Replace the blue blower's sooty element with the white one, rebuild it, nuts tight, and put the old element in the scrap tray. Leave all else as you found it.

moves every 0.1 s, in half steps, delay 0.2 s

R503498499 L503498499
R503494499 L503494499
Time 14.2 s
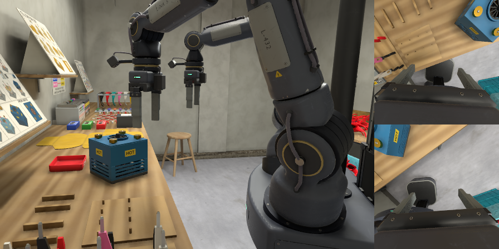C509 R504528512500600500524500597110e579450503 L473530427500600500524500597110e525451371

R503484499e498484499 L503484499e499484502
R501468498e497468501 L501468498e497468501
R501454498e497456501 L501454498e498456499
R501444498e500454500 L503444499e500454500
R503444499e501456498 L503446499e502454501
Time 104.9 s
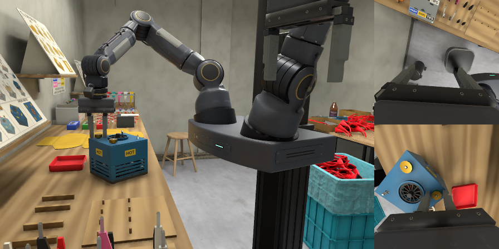C509 R425551478500600500400500495031e450451539 L542501359500600500452500588110e588421420

R501498503500612500500
R501498503500612500500e511484481
R502498501500612500500
R502500501500610500500
R500498500500610500500
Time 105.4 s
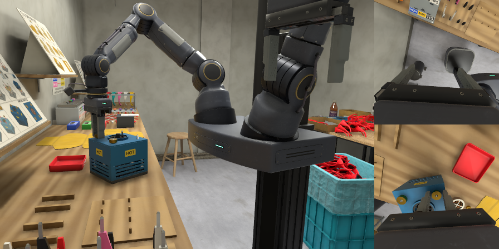C509 R425551478500600500441500581031e454446533 L542501359500600500452500588110e588421420

R501498503500612500500
R501498503500612500500e512488479
R504500501500612500500
R502500501500610500500
R502498501500602500500
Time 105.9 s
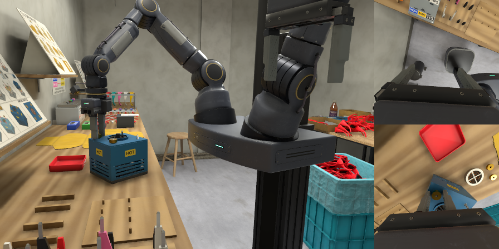C509 R425551478501600500534500594031e457441527 L542501359500600500452500588110e588421420

R499498502500568500500
hold
R501498503
hold
R502498501500500500479
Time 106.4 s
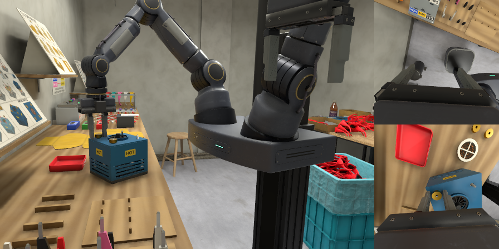C509 R425551478501600500581500559031e460439522 L542501359500600500452500588110e588421420

hold
hold
hold
hold
hold
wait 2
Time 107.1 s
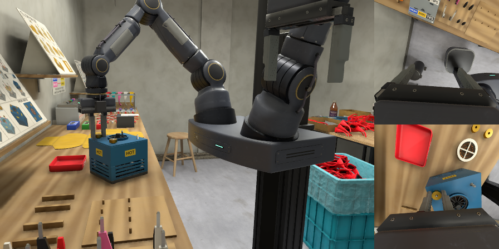C509 R425551478501600500581499559024e460439522 L542501359500600500452500588110e588421420

R501498503499476502500
R501498503499434502500
R501498503500402500500e483514528
R501498503498392499500
R502498501498390499500
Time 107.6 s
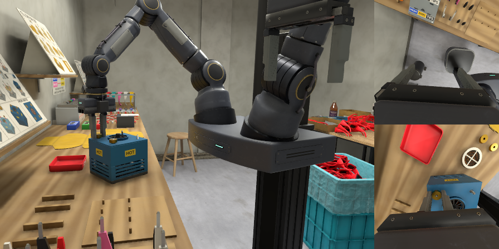C509 R425551478500600500560500580023e459439524 L542501359500600500452500588110e588421420

R502498501500392500500
R502498501500388500500
R501498503500388500500e483520528
R501498503498390499500
R501498503498390499500
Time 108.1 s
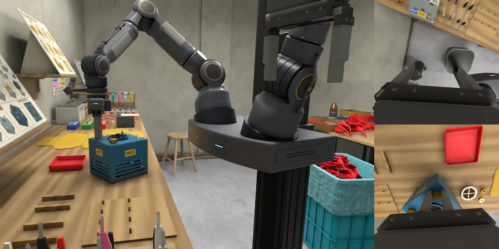C509 R425551478501600500477500597023e455443530 L542501359500600500452500588110e588421420

R501500503498388499500
R501500503500390500500
R501500503500386500500e485524522
R501500503500390500500
R501500503500388500500
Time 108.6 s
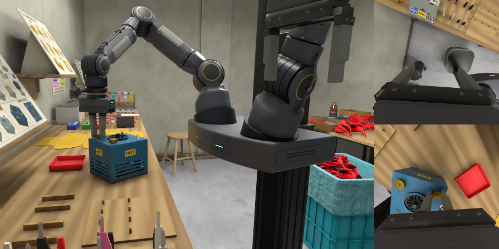C509 R425551478501600500403501526023e452448536 L542501359500600500452500588110e588421420

R501500503498390499500
R501500503498390499500e485526522
R501500503499388502500
R501500503499390502500
R501500503499390502500
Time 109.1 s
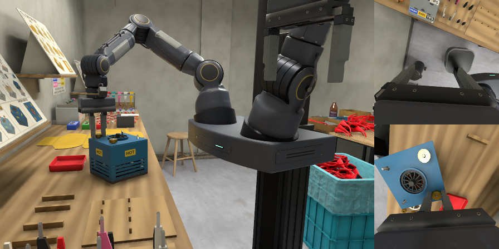C509 R425551478501600500425501434023e449454542 L542501359500600500452500588110e588421420

R501500503500412500510e490524516
R501500503498454499508
R501500503498488499500
hold
hold
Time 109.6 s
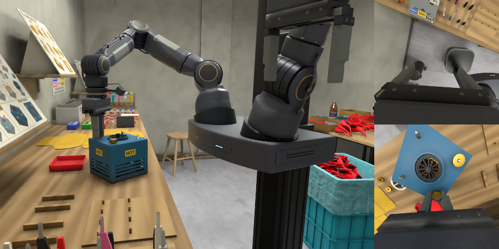C509 R425551478501600500485500401023e446459545 L542501359500600500452500588110e588421420

hold
R503498499500524500500
R502498501500566500500
R500498500500598500500
R500498500500608500500
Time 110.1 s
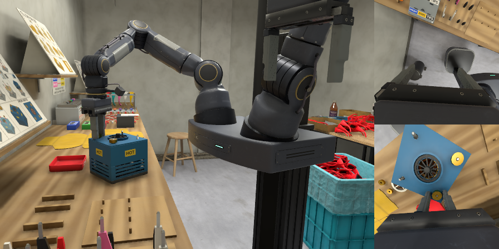C509 R425551478501600500474500404031e446459545 L542501359500600500452500588110e588421420

R502498501500610500500e509480482
R502498501500612500500
R502500501500612500500
R502498501500610500500
R502498501501612498500e509482480
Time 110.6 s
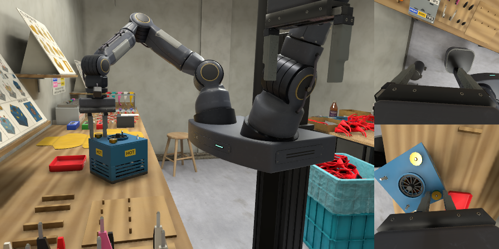C509 R425551478500600499406500466031e449453541 L542501359500600500452500588110e588421420

R501498503501612498500
R501498503500612500500
R502498501502612501500
R502498501500610500500e509486480
R502498501500610500500
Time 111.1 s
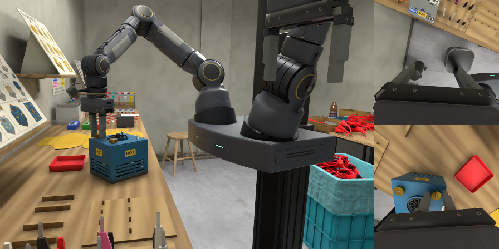C509 R425551478500600500420500560031e453447536 L542501359500600500452500588110e588421420

R501500503500608500500
R502500501500610500500
R500498500500610500500
R502498501500612500500
R501498503500610500500e512490479
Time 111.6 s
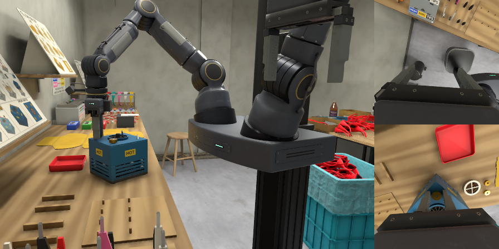C509 R425551478500600500505500600031e456443530 L542501359500600500452500588110e588421420

R501498503500612500500
R501498503500586500500
R502498501500546500500
R502498501
hold
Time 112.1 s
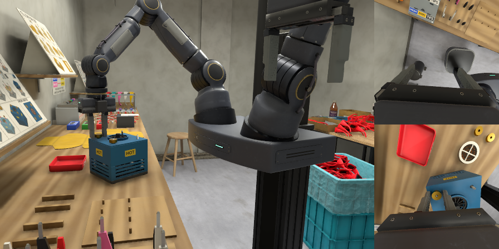C509 R425551478500600500580500561031e460439524 L542501359500600500452500588110e588421420

hold
R501498503500500500479
hold
hold
hold
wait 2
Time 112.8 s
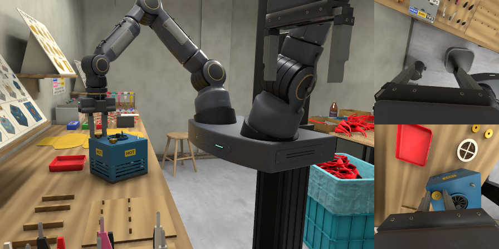C509 R425551478501600500581499559024e460439523 L542501359500600500452500588110e588421420

R502500501500476500500
R502500501500434500500
R502500501500404500500
R502500501498392499500
R501500503498390499500e482518532
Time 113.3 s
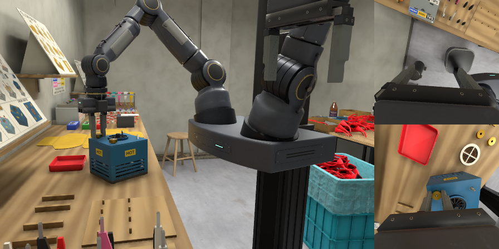C509 R425551478501600500567499574023e459440524 L542501359500600500452500588110e588421420

R501500503497390501500
R501500503499388502500
R501500503500390500500
R502500501500388500500e482522525
R501500503500388500500
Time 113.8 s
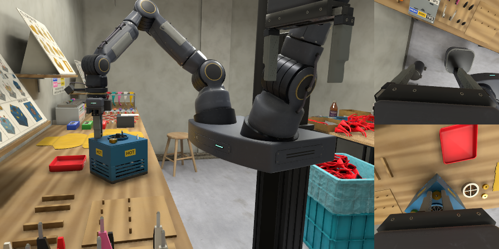C509 R425551478500600500477500597023e455443531 L542501359500600500452500588110e588421420

R501500503500390500500
R501500503500390500500
R500500500500388500500
R502500501500388500500e484526522
R502500501498390499500
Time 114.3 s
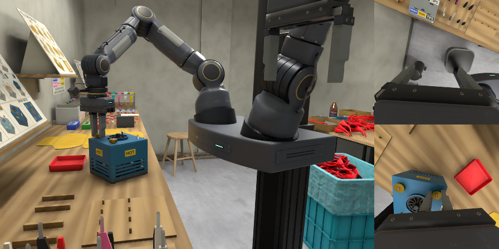C509 R425551478500600500407500536023e452448537 L542501359500600500452500588110e588421420

R502500501498388499500
R502500501500388500500
R502500501499386502500
R502500501500390500500e487528519
R502500501500392500500
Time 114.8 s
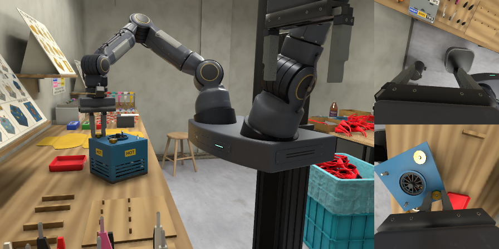C509 R425551478501600500419500441022e449454542 L542501359500600500452500588110e588421420

R501500503498412499510
R501500503498454499509
hold
hold
hold
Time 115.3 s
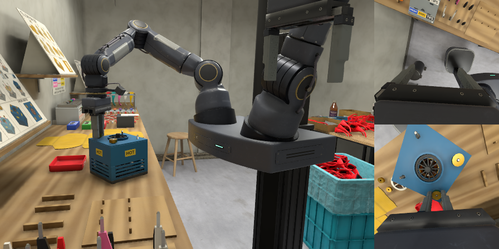C509 R425551478501600500483500401022e446459545 L542501359500600500452500588110e588421420

R502500501
R502500501500524500500
R502498501500566500500
R502498501500598500500e507480486
R502498501500610500500
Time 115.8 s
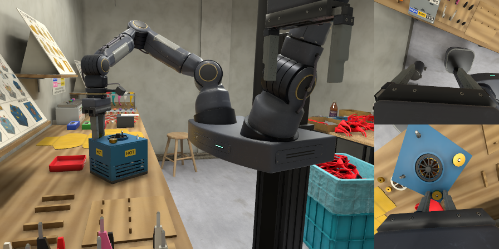C509 R425551478501600500480500402031e446459545 L542501359500600500452500588110e588421420

R502500501502612501500
R500498500502612501500e511480481
R500498500500612500500
R501498503500612500500
R502498501500610500500
